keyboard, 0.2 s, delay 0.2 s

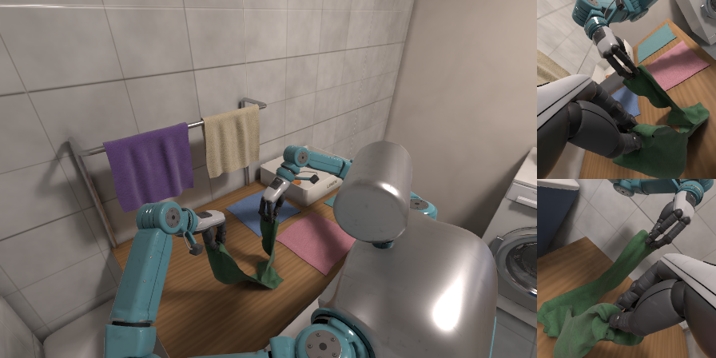R 0 557 677, -12 98 -13, -70 -18 -69, 1, tips 15 35 125, 21 50 126, 3 51 127. L -140 519 532, 9 99 15, -52 17 -84, 0, tips 15 -35 125, 22 -50 125, 4 -48 125. Base. Camera 762, -1 51 86, 100 1 0

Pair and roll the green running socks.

R> d4 r21 w4 k1 j1 x1 L> d3 r9 w3
